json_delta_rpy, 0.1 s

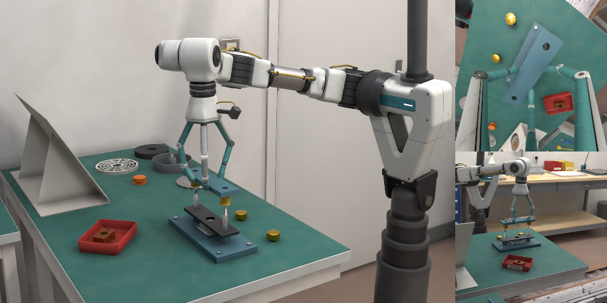R 675 -77 153, -2 0 -100, 100 -7 -2, 61, tips 0 -35 201, 32 20 199, -33 19 199. Camera 1344 970 607, -55 -78 -30, -82 57 -1

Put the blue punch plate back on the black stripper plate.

{"arm": {"position": {"x": 0.4, "y": -0.2, "z": -1.5}, "grip": 0.26}}
